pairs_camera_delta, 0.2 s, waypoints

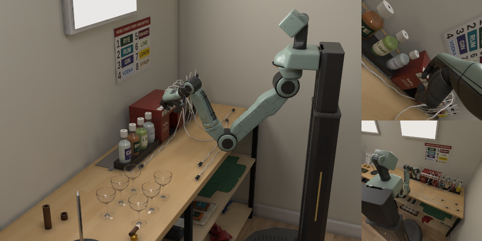R -46 -52 2630, 6 64 76, -90 -31 32, 8, tips 22 37 129, 24 76 131, 8 53 89, -13 49 79. Base. Camera 1125, 0 -93 -37

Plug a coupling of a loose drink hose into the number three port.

position x=+14 y=+49 z=-13 rotation rx=-6.5 ry=-4.2 rz=+1.0 grip=+1 thumb thumb_x=+0 thumb_y=+0 thumb_z=+0 index index_x=+0 index_y=+0 index_z=+0 middle middle_x=+0 middle_y=+0 middle_z=-1 ring ring_x=+0 ring_y=+0 ring_z=+0 | base forward=+0 left=+0 turn_left=+0.0
